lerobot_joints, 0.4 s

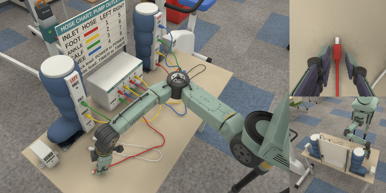R joints 22 89 -94 103 82 -73 25, 694 302 26, 14 21 -97, 85 -53 0, 27. Torso joints 617. Base. Camera 340 479 913, 37 -54 -76, -81 -58 2
{"j1.pos": 21.8, "j2.pos": 89.0, "j3.pos": -93.9, "j4.pos": 103.3, "j5.pos": 82.0, "j6.pos": -73.0, "j7.pos": 24.6, "grip.pos": 23, "t1.pos": 616.9, "forward.pos": 0.0, "left.pos": 0.0, "turn_left.pos": 0.0}

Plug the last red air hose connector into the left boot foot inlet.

{"j1.pos": 21.8, "j2.pos": 88.9, "j3.pos": -94.0, "j4.pos": 103.3, "j5.pos": 81.7, "j6.pos": -72.9, "j7.pos": 24.7, "grip.pos": 23, "t1.pos": 617.2, "forward.pos": 0.0, "left.pos": 0.0, "turn_left.pos": 0.0}
